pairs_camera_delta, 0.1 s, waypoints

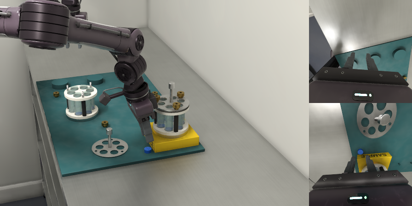R -21 86 1364, 20 85 49, -31 -42 85, 32. L -303 -219 1841, 0 90 44, 100 1 -2, 35. Base. Camera 748, 0 -90 -44

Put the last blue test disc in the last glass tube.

R: position x=+1 y=+0 z=+0 rotation rx=+0.0 ry=+0.0 rz=+0.0 | L: position x=+0 y=+0 z=+0 rotation rx=+0.1 ry=+0.0 rz=-0.1 | base forward=+0 left=+0 turn_left=+0.0
